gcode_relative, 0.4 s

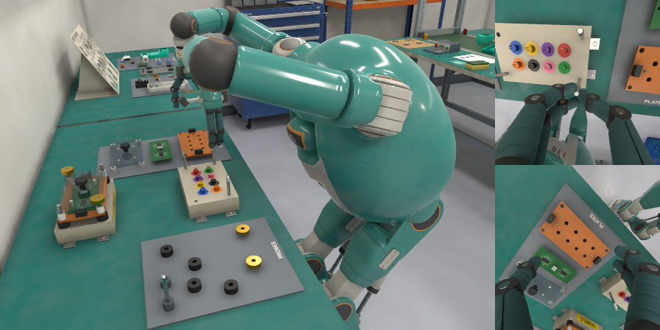R 389 -292 940, 0 0 -100, -71 71 0, 110, tips 0 -64 146, 12 63 147, -12 63 147. L 364 -94 904, 2 11 -99, 1 -99 -11, 0, tips 0 8 145, 12 -9 147, -12 -3 145. Base. Camera 520 891 1347, -21 -86 -46, -96 26 -5

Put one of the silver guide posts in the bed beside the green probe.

T1 G91 G1 X0.0 Y0.0 Z0.0 A0.0 B0.0 C0.0 S109.7
T2 G91 G1 X-0.4 Y1.2 Z-13.0 A-0.6 B-0.3 C0.0 S0.5
T2 M100 (thumb) 0.0 6.0 2.1
T2 M100 (index) 0.0 -6.3 2.2
T2 M100 (middle) 0.0 -1.3 0.8
